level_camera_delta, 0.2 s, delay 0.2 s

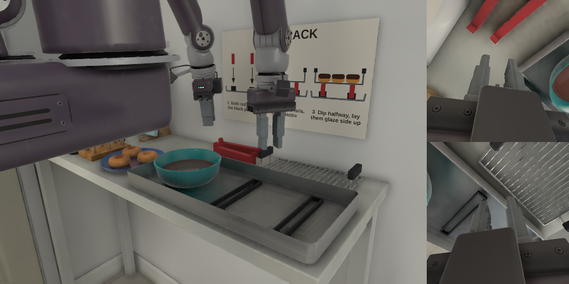R 121 204 650, 0 100 -1, 97 1 25, 26. L -19 186 838, 7 98 16, -15 17 -97, 25. Base. Camera 298, -1 29 96, 100 4 0

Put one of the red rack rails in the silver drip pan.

R471515580501466500500 L494514542507534501500 B500500500
